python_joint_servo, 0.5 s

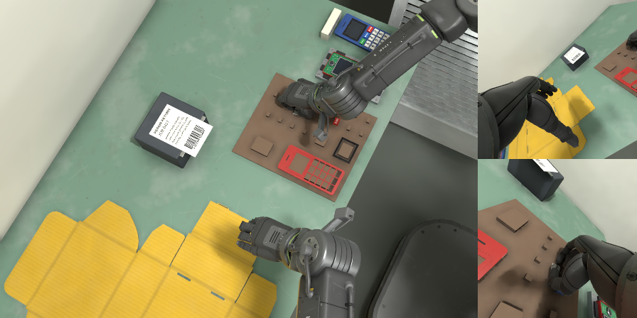R joints 81 33 -108 91 40 -58 85, 596 -126 805, 2 0 -100, 100 -7 2, 5, tips 15 27 91, 15 52 91, 5 36 63, -8 34 55, -18 33 50. L joints 119 55 -115 127 66 -69 78, 484 176 1011, 0 0 -100, -100 0 0, 81, tips 13 10 103, 18 -89 104, 3 -90 105, -11 -90 102, -24 -88 86. Torso joints 687. Camera 378 309 2010, 22 -22 -95, -88 -47 -9
right.servo_j([1.413, 0.570, -1.879, 1.591, 0.692, -1.009, 1.489])
right.gripper.move(0.005)
right.move_thumb(0.015, 0.027, 0.091)
right.move_index(0.015, 0.052, 0.091)
right.move_middle(0.005, 0.036, 0.063)
right.move_ring(-0.008, 0.034, 0.055)
right.move_little(-0.018, 0.033, 0.050)
left.servo_j([2.078, 0.953, -2.000, 2.222, 1.156, -1.202, 1.367])
left.gripper.move(0.081)
left.move_thumb(0.013, 0.010, 0.103)
left.move_index(0.018, -0.089, 0.104)
left.move_middle(0.003, -0.090, 0.105)
left.move_ring(-0.011, -0.090, 0.102)
left.move_little(-0.024, -0.088, 0.086)
torso.move(0.687)

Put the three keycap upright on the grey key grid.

right.servo_j([1.411, 0.571, -1.879, 1.592, 0.689, -1.009, 1.491])
right.gripper.move(0.000)
right.move_thumb(0.015, 0.032, 0.091)
right.move_index(0.015, 0.047, 0.091)
right.move_middle(0.005, 0.036, 0.062)
